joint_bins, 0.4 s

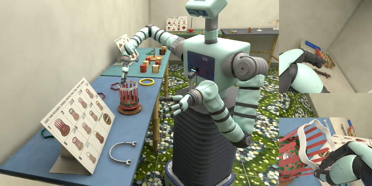R joints -36 105 33 123 122 -38 -34, 404 -341 179, 24 -9 -97, 49 87 5, 11, tips 18 36 104, 17 46 104, 3 73 105. L joints 22 18 -5 142 18 -86 130, 503 199 295, 80 -58 -15, -58 -81 -3, 81, tips 13 10 103, 18 -89 104, 3 -89 105. Torso joints 234. Base. Camera 841 657 641, -43 -78 -46, -86 50 -5

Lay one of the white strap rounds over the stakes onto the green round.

123 143 107 126 128 161 106 0 128 128 128 128 128 128 128 128 128 128 128 128 128 128 128 128 255 128 128 128 128 128 128 128 128 128 128 128 128 128
